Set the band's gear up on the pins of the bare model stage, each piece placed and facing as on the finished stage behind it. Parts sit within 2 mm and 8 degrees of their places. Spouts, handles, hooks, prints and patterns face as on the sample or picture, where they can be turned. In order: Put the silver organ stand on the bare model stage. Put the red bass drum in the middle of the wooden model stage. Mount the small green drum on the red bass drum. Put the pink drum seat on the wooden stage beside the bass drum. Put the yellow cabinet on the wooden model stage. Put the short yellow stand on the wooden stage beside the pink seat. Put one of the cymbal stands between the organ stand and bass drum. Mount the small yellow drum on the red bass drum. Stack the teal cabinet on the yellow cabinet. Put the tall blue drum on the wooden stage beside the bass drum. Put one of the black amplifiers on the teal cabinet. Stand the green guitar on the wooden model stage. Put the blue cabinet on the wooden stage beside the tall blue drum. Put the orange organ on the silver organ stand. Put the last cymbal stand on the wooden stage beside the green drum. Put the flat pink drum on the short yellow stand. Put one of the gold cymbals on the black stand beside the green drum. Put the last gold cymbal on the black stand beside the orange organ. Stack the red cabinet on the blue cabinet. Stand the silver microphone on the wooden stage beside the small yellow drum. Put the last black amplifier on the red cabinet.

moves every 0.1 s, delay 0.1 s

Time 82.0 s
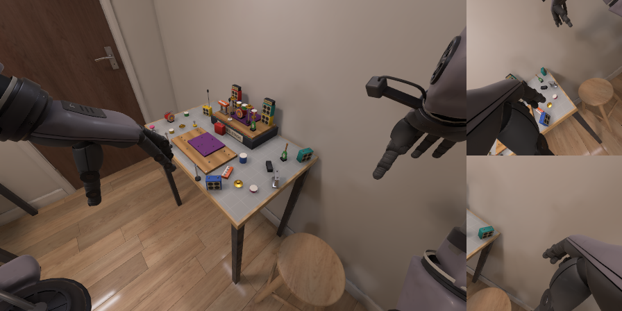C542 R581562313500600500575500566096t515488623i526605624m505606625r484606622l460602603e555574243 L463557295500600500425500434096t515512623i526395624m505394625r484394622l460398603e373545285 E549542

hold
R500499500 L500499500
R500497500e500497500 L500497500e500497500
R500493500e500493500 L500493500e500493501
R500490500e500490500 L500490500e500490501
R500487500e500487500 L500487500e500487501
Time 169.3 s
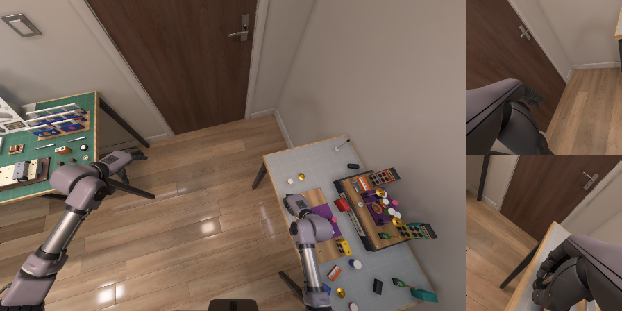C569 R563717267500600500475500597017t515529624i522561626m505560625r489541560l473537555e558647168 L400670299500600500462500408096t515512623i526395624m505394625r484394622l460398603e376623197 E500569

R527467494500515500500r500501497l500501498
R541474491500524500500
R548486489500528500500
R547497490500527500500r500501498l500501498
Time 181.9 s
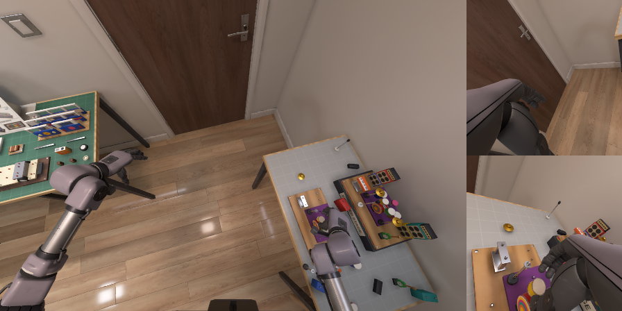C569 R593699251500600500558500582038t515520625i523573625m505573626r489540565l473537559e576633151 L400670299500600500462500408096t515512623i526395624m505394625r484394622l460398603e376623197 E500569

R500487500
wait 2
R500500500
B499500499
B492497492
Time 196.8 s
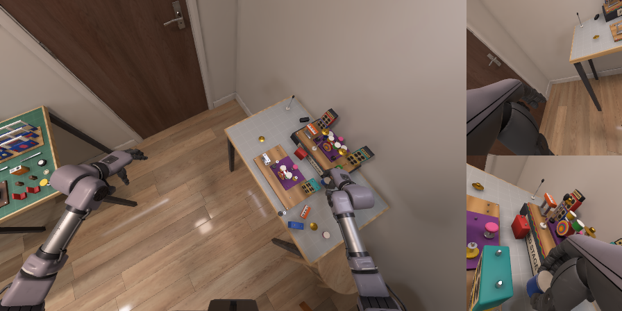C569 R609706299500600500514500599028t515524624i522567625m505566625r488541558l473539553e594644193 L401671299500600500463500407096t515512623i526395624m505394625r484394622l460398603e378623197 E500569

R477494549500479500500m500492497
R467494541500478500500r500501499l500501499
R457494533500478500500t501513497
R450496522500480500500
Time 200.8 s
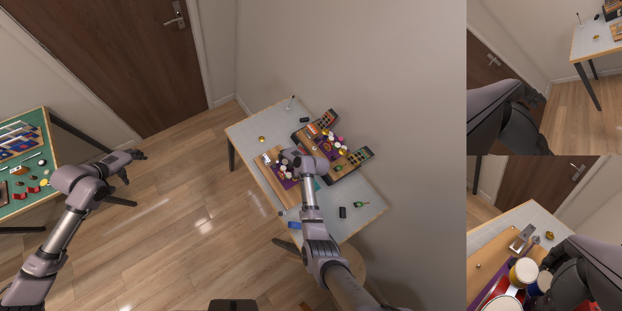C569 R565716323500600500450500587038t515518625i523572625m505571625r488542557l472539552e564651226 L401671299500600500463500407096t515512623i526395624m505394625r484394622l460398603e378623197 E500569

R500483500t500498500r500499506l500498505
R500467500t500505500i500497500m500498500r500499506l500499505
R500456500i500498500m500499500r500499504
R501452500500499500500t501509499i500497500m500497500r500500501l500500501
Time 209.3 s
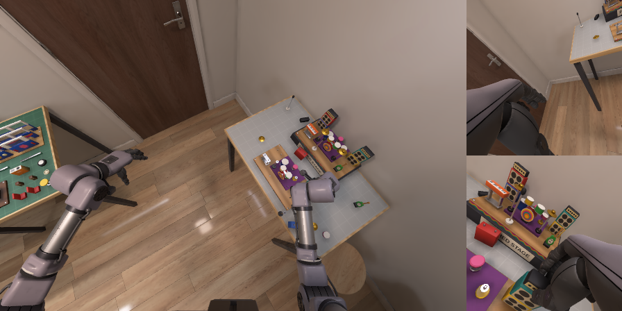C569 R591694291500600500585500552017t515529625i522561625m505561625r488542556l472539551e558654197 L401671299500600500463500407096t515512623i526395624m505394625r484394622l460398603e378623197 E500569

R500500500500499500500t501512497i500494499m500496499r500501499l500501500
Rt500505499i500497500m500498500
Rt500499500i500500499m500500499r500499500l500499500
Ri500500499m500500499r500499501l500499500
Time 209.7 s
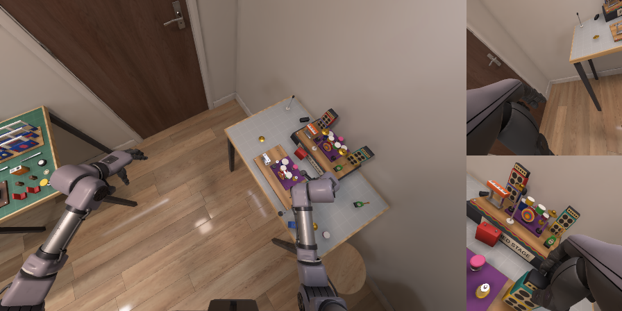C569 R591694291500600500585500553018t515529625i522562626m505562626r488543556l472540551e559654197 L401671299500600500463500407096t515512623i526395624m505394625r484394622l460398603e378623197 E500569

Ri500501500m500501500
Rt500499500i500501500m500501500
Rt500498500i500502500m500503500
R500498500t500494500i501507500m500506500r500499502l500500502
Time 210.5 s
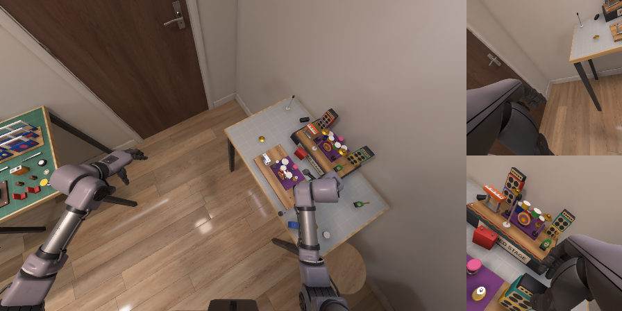C569 R593688290500600501586500552031t515523625i522569626m505569625r489541562l473538556e560654197 L401671300500600500463500407096t515512623i526395624m505394625r484394622l460398603e378623197 E500569

R548499485499507499500t500501500r500500503l500500502
R552507484500508500500
R554512483500508500500r500500501l500500501
R554513482500507500500
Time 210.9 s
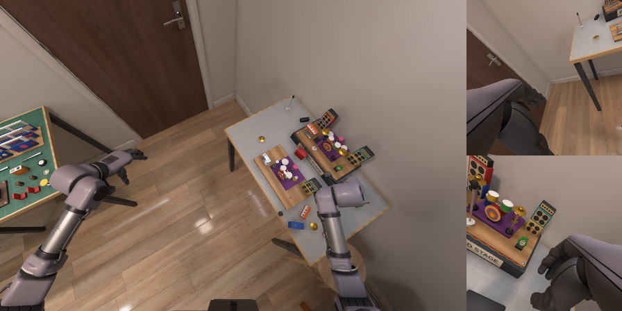C569 R613689284500600500590500543029t515525625i522569626m505569625r489540565l473538559e582649192 L401671300500600500463500407096t515512623i526395624m505394625r484394622l460398603e378623197 E500569

R552513483500507500500
R554514483500508499500
R554513483500508499500
R551512483500507500500
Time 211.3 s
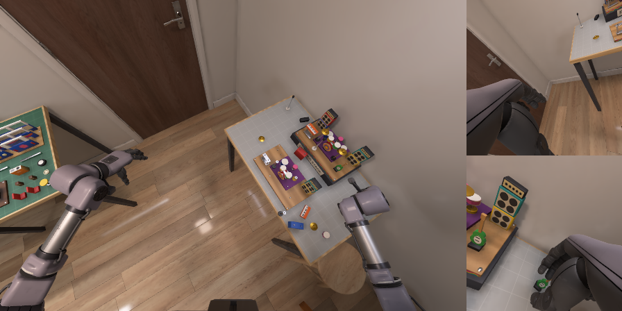C569 R636695277500600500595500532029t515525625i522569626m505569625r489540566l473537559e604637187 L401671300500600500463500407096t515512623i526395624m505394625r484394622l460398603e378623197 E500569

R542510486500506500500
R530508491500505499500
R515505495
R505501498
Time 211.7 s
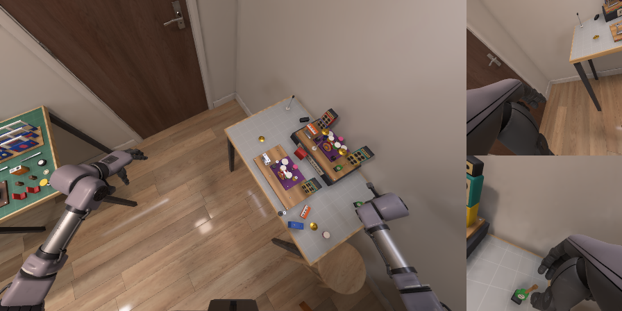C569 R652699272500600500597500525029t515525625i522569626m505569625r489540566l473537559e615628187 L401671299500600500463500407096t515512623i526395624m505394625r484394622l460398603e378623197 E500569

hold
hold
R500515501
R500532501
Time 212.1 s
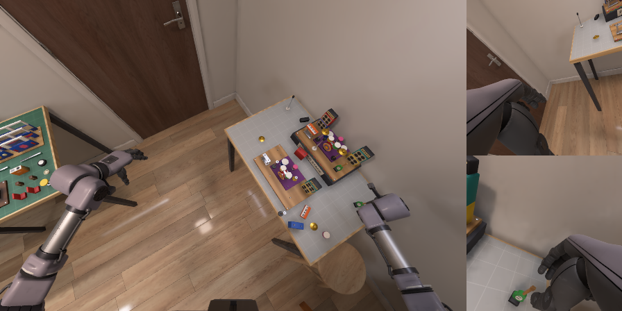C569 R653699271501600500597499525029t515525625i522569626m505569625r489540566l473537559e615627187 L401671299500600500463500407096t515512623i526395624m505394625r484394622l460398603e378623197 E500569

R498543500
R498544500500500500500t500503500i500497500m500499500
R499534500t500506500i499494500m500495500
R499521501t500506500
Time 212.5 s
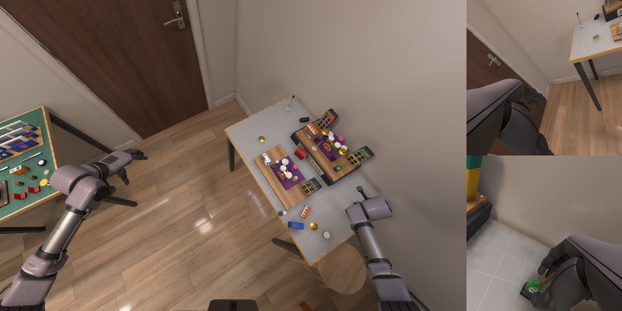C569 R652716271500600499597500525026t515526625i522567626m505568625r489540566l473537559e604638192 L401671299500600500463500407096t515512623i526395624m505394625r484394622l460398603e378623197 E500569

R500511500t500506500i499494500m500495500
R500506500t500505500i499494500m500495500
Rt500505500i499494500m500495500
R500501500t500506500i499494500m500495500
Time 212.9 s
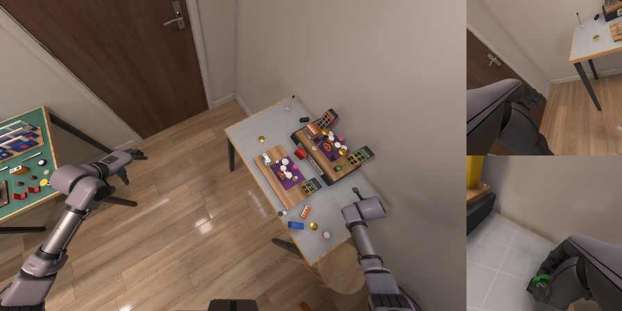C569 R652721271500600499597500525012t515534625i522559626m505561625r489540566l473537559e601641195 L401671299500600500463500407096t515512623i526395624m505394625r484394622l460398603e378623197 E500569

Rt500506500i499493500m500495500
Rt500506499i499494499m500495500
Rt500503499i500496499m500499500
Rt501509497i500495498m500498498r500500499l500500499
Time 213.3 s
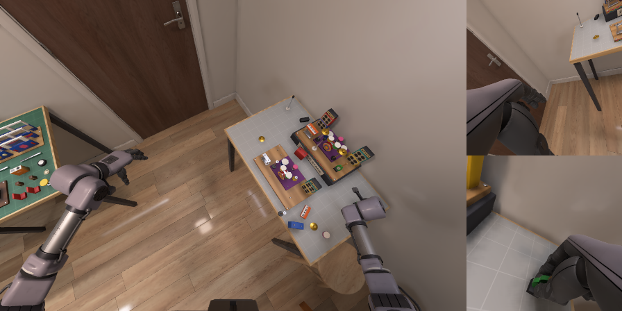C569 R652721272500600499597500525004t515537625i521555626m505556626r489540566l473537559e600641195 L401671299500600500463500407096t515512623i526395624m505394625r484394622l460398603e378623197 E500569

Rt502514495i499493497m500496497r500500497l500500497
Rt502516494i499491497m500494497
Rt502515495r500500497l500500497
Rr500500497
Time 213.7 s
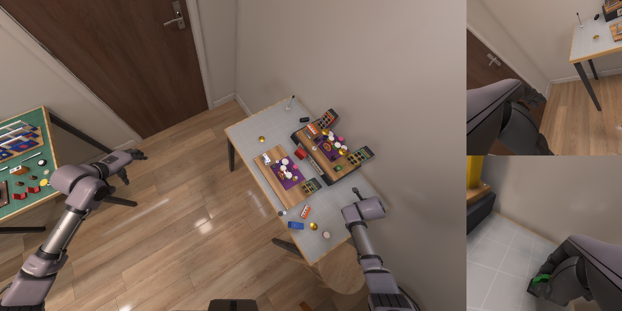C569 R652721272500600499597500525002t515539624i521555626m505557625r489540563l473537557e600641195 L401671299500600500463500407096t515512623i526395624m505394625r484394622l460398603e378623197 E500569

R499498500i499490496l500500498
R494490500r500500497l500500498
R487480500500499500500
R473474501501497500500r500501497l500501498
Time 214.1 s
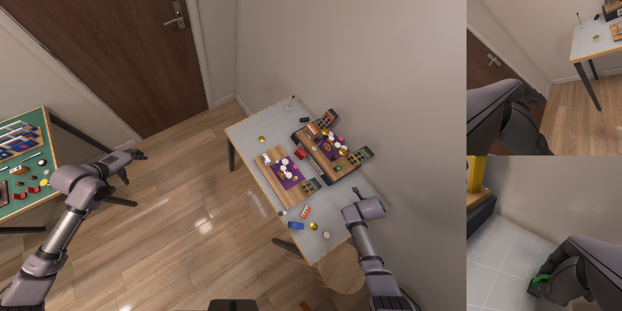C569 R650718272501600500597500525002t515538625i521555626m505556625r489540559l473537554e601640193 L401671299500600500463500407096t515512623i526395624m505394625r484394622l460398603e378623197 E500569

R459473502501495499500
R450476502500493499500
R449480502500493500500r500501499l500501499
R448482503501494500500
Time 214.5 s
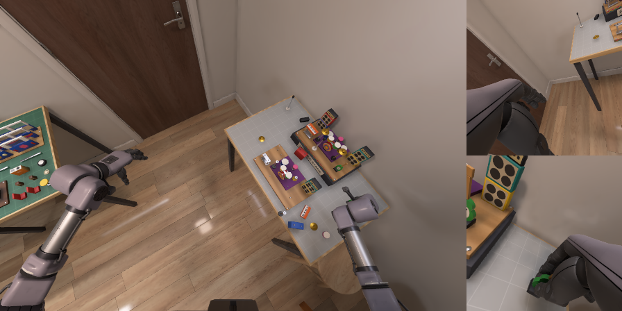C569 R633707272502600501595498532002t515538625i521555626m505556625r488541557l473538552e598640185 L401671299500600500463500407096t515512623i526395624m505394625r484394622l460398603e378623197 E500569

R448483503501494499500
R446483503500493499500r500501499l500501499
R447483502500493499500
R448482503501493500500
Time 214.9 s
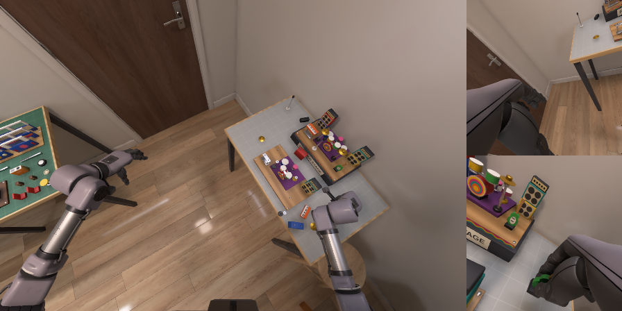C569 R611699273504600502591496541002t515538625i521555626m505556625r488542556l472540551e582646181 L401671299500600500463500407096t515512623i526395624m505394625r484394622l460398603e378623197 E500569

R449483503501493500500
R455485503501494500500
R463488502501496500500
R479493501500497500500
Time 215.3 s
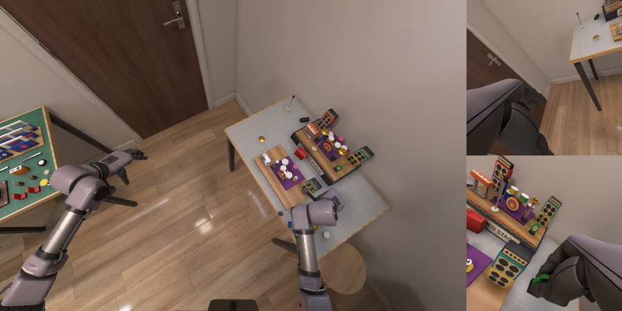C569 R591692274504600503587495549002t515538625i521555626m505556625r488543556l472540551e558650179 L401671299500600500463500407096t515512623i526395624m505394625r484394622l460398603e378623197 E500569

R493498500500499500500
hold
hold
hold
hold
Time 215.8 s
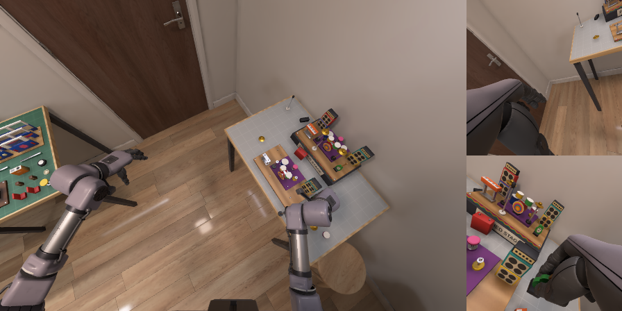C569 R587691274504600504586494550002t515538625i521555626m505556625r488543556l472540551e550650180 L401671299500600500463500407096t515512623i526395624m505394625r484394622l460398603e378623197 E500569

B501504500
B505516500
B509531500
B511540500
B510538500
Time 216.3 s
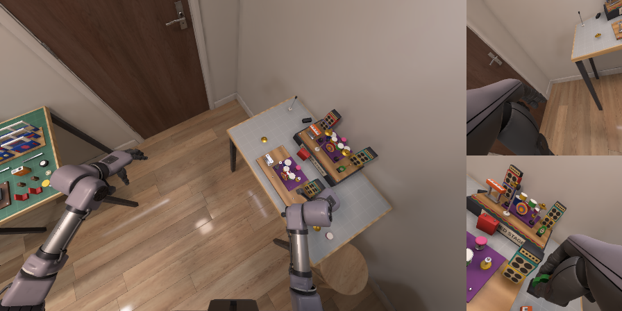C569 R589690276504600504587495549002t515538625i521555626m505556625r488543556l472540551e550649182 L403670304500600500461500408096t515512623i526395624m505394625r484394622l460398603e378622202 E500569

B507526500
hold
hold
hold
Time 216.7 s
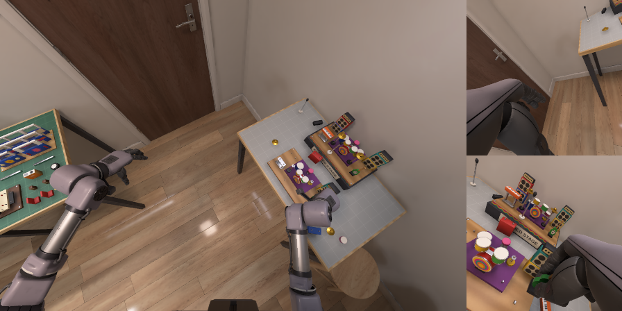C568 R586689275504600504587495549002t515538625i521555626m505556625r488543556l472540551e548648181 L401668303500600500461500408096t515512623i526395624m505394625r484394622l460398603e376621200 E500569

hold
hold
hold
R500515500
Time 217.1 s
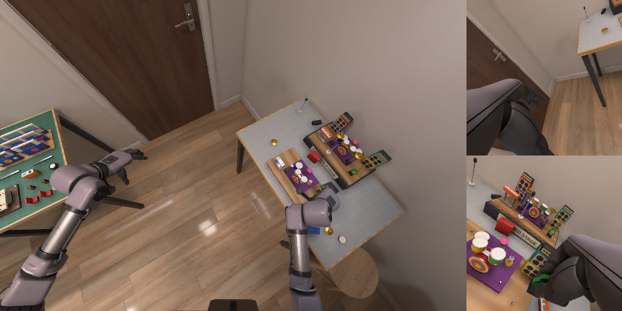C569 R587690275504600504587495549002t515538625i521555626m505556625r488543556l472540551e549649181 L401669303500600500462500408096t515512623i526395624m505394625r484394622l460398603e377622201 E500569

R500531500
R500543500
R500544500
R500538500
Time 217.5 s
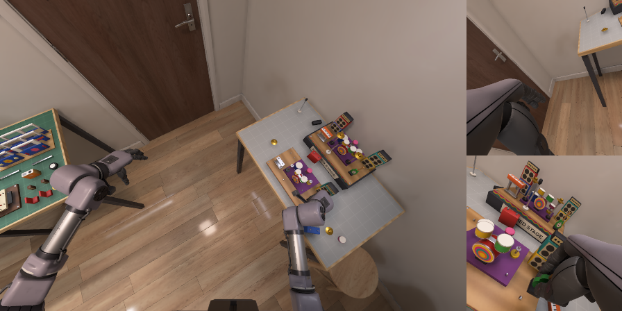C569 R587703276504600503587495549002t515538625i521555626m505556625r488543556l472540551e550649181 L401669303500600500462500408096t515512623i526395624m505394625r484394622l460398603e377622201 E500569

R500528499
R500514500
hold
hold
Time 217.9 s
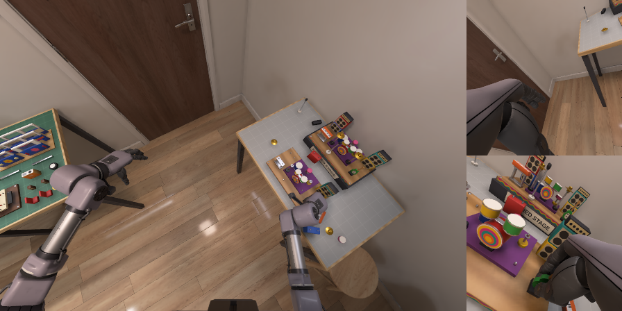C568 R586712275504600504587495549002t515538625i521555626m505556625r488543556l472540551e551649182 L401668302500600500462500408096t515512623i526395624m505394625r484394622l460398603e376621200 E500569

hold
R500500499501501501500
R501501499503503503500
R501502499504504503500
R501504499
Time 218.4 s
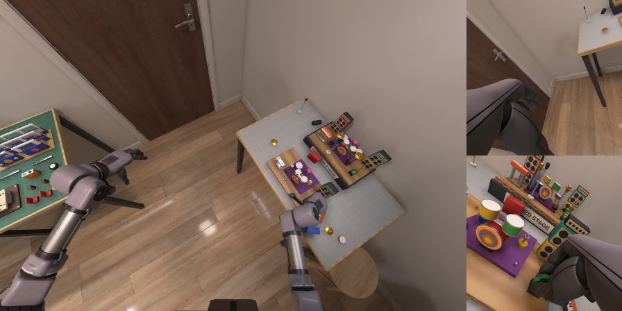C568 R586712275502600506588495547002t515538625i521555626m505556625r488543556l472540551e551648181 L401668302500600500462500408096t515512623i526395624m505394625r484394622l460398603e376621200 E500569

R500505500
R500504501
R500503501
R500503500t503515495m500495498
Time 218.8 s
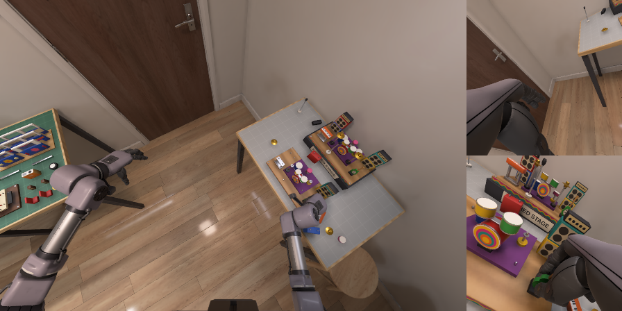C568 R587714275501600508589495545002t515538625i521555626m505556625r488543556l472540551e551648181 L401668302500600500462500408096t515512623i526395624m505394625r484394622l460398603e376621200 E500569

hold
R500501500
hold
hold
Rt502511496i499493497m500496498
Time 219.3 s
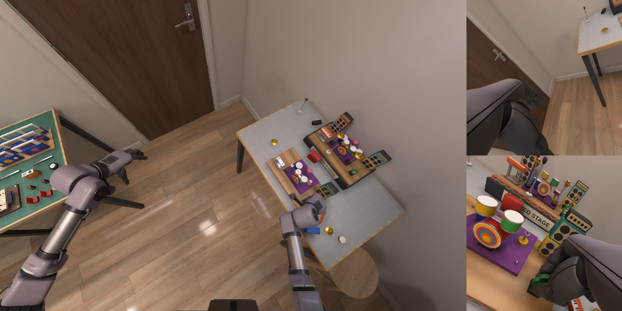C568 R587715275501600508589495545002t515538625i521555626m505556625r488543556l472540551e552648181 L401668302500600500462500408096t515512623i526395624m505394625r484394622l460398603e376621200 E500569

Rt501504499i500498499m500499499
Rt500499500i500501500m500501500
hold
Rt500499500m500501500
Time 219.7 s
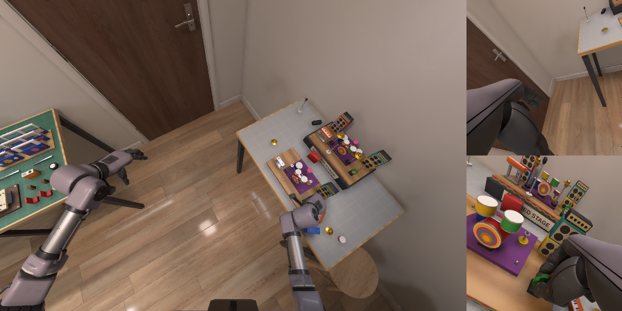C568 R587715275501600508589495545005t515537625i521556626m505557625r488543556l472540551e552648181 L401668302500600500462500408096t515512623i526395624m505394625r484394622l460398603e376621200 E500569

Rt500499500i500501500m500501500
Rt500497500i500503500m500503500
Rt500494499i501507499m500506500r500499503l500499502
Rt500492499i501509499m500509500r500499505l501498505
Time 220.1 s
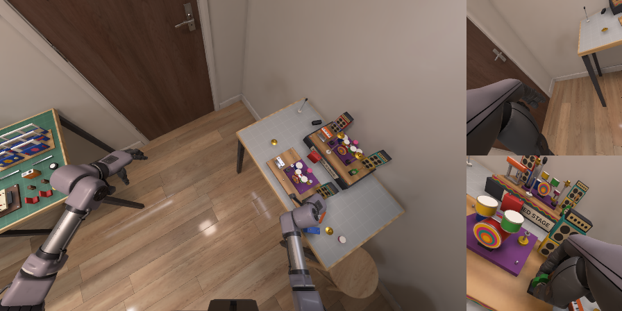C568 R587715275501600508589495545010t515534625i521558626m505560625r488543556l472540551e552648181 L401668302500600500462500408096t515512623i526395624m505394625r484394622l460398603e376621200 E500569

R500497500t500501500i500501500m500501501r500499505l501498506
R500484500t500500501i500501500m500501500r500499506l500499505
R500469500t500497500i500503500m500504500r500499505l500500503
R500458500t500492500i501507500m500509500r500499504l500500502
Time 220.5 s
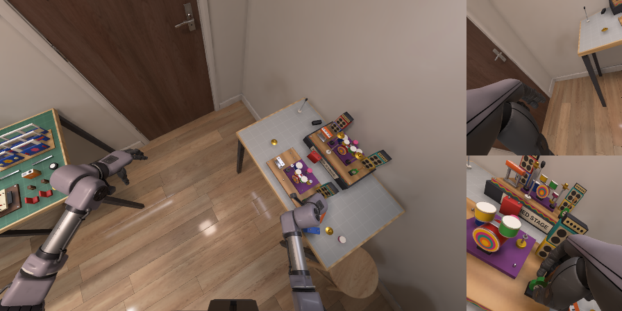C568 R587711275501600508589495545018t515531625i522563626m505564625r489541563l473538558e551648181 L401668302500600500462500408096t515512623i526395624m505394625r484394622l460398603e376621200 E500569

R500455499500499501500t500490500i501510500m500510500
R500464495499496501500t500490500i501509500m500509500
R501476488499490500500m500505500
R502492477498480500500m500501500
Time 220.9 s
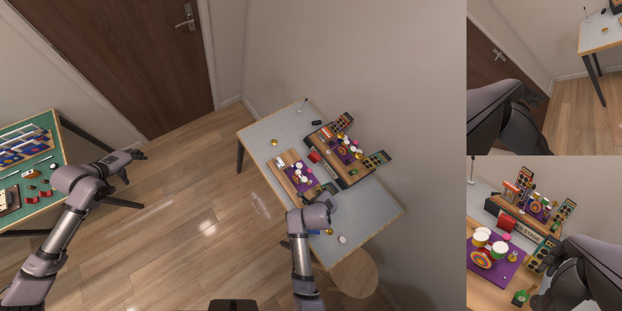C568 R587694273500600507587496549041t515520625i523574626m505576625r489540566l473538559e551647178 L401668302500600500462500408096t515512623i526395624m505394625r484394622l460398603e376621200 E500569

R503504467497472500500
R503512462497468499500
R502517461498467499500
R501520460498466500500
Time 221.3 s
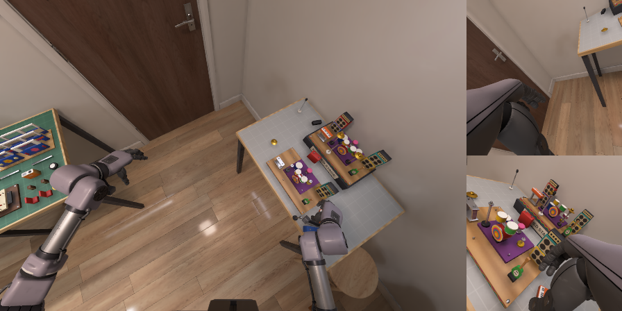C569 R588697260499600503560498580043t515518625i523576626m505576625r489540566l473538559e563640161 L401669303500600500462500408096t515512623i526395624m505394625r484394622l460398603e377622201 E500569

R502519463498468500500
R502516469498474500500
R502512477499481500500
R501506488500490500500
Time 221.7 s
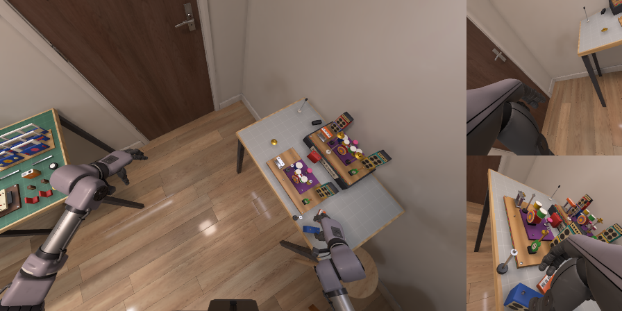C569 R588704245500600500522500598044t515518625i523576626m505576625r489540566l473538559e581625148 L401669303500600500462500408096t515512623i526395624m505394625r484394622l460398603e377622201 E500569

R500502496500497500500
hold
R500500500500500500500
R500503500
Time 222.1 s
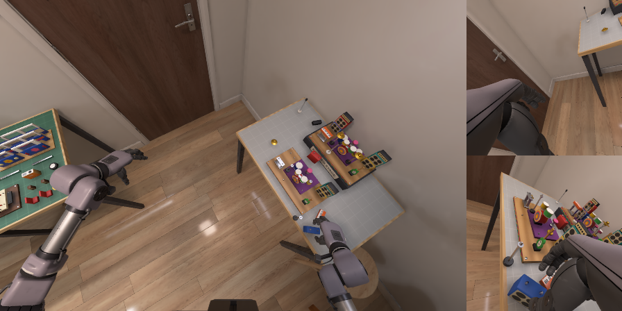C568 R588704243500600500516500599044t515518625i523576626m505576625r489540566l473538559e583621146 L401668302500600500462500408096t515512623i526395624m505394625r484394622l460398603e376621200 E500569

R500515500
R499525501t500503500i500498500m500498500
R499525500t500506500i499494500m500495500
R500518500t500506500m500495500
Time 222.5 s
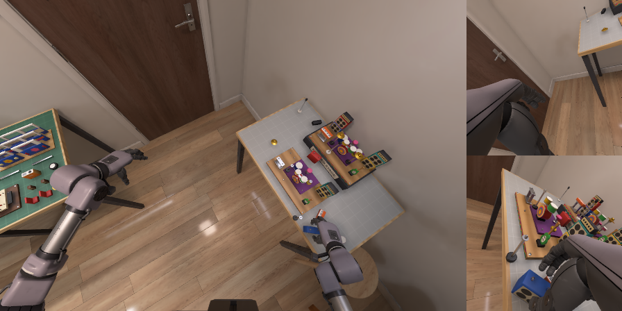C568 R588711243500600500516500599041t515519625i523575626m505575625r489540566l473538559e580624148 L401668302500600500462500408096t515512623i526395624m505394625r484394622l460398603e376621200 E500569

R501511500t500505500i499494500m500495500
R500507500t500505500i499494500m500495500
Rt500505500i499494500m500495500
Rt500505500i499494500m500495500
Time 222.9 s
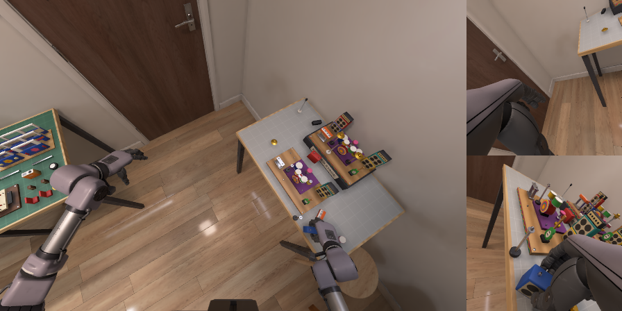C568 R588716243500600500516500599027t515526625i522567626m505568625r489540566l473538559e577627149 L401668302500600500462500408096t515512623i526395624m505394625r484394622l460398603e376621200 E500569

Rt500500499i500499500m500495500
Rt501505499i500497499m500499499
Rt501511497i500495498m500498498r500500498l500500499
Rt501516496i499492498m500496498r500500497l500500497
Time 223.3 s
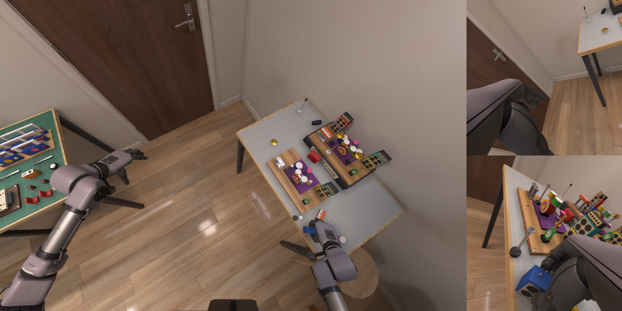C568 R588716243500600500516500599025t515525625i522565626m505566625r489540566l473538559e577627150 L401668302500600500462500408096t515512623i526395624m505394625r484394622l460398603e376621200 E500569

Rm500494498r500500497
Rr500500497l500500498
R500498500t502514497r500500497l500500498
R500487500r500500497l500500498
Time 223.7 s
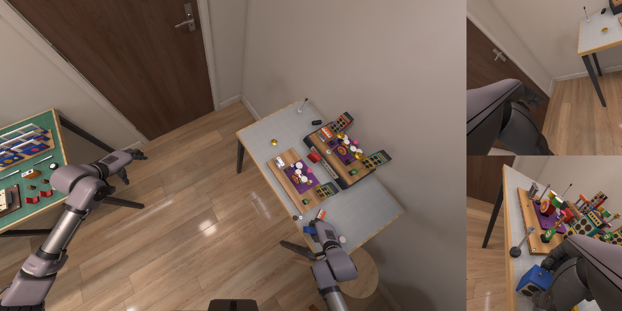C568 R588716243500600500516500599023t514527624i522565626m505566625r489540562l473538556e577627150 L401668302500600500462500408096t515512623i526395624m505394625r484394622l460398603e376621200 E500569

R500473500
R501460500r500501497l500501498
R501451500
R501452501
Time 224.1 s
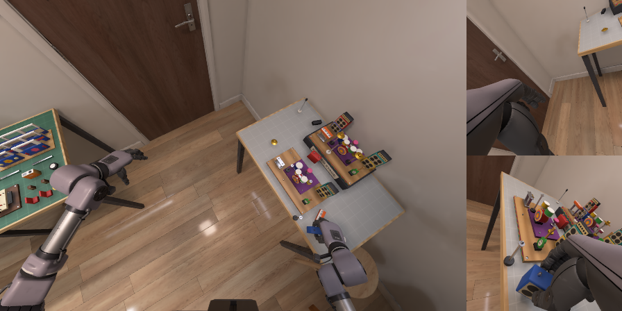C568 R588703243500600500516500599023t514527624i522565626m505566625r488541558l473538553e582621146 L401668302500600500462500408096t515512623i526395624m505394625r484394622l460398603e376621200 E500569

R500457504r500501498l500501498
R498469517500504500500
R497478531500509500500
R495488544500513500500
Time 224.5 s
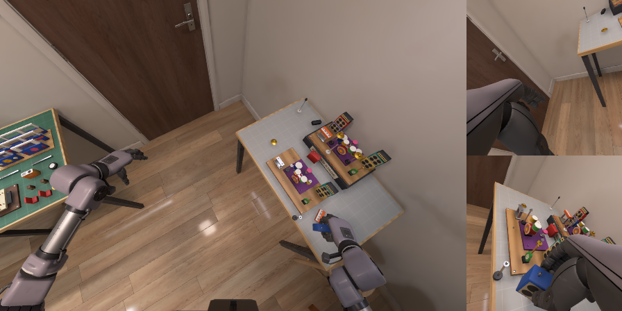C569 R588687248500600500520500598023t514527624i522565626m505566625r488542556l472539551e595613146 L402669303500600500462500408096t515512623i526395624m505394625r484394622l460398603e377622201 E500569

R495495550500514500500
R494500553500514500500
R494501554500515499500
R494502553500515499500
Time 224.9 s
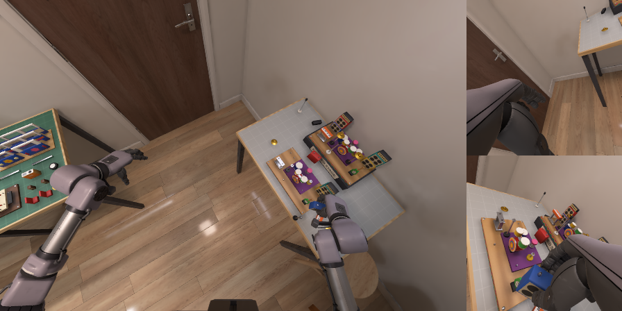C568 R586685269499600500540500592023t514527624i522565626m505566625r488542556l472539551e577636162 L401668302500600500462500408096t515512623i526395624m505394625r484394622l460398603e376621200 E500569

R494502553500515500500
R494502554500515500500
R494502554500515499500
R495502553500515499500
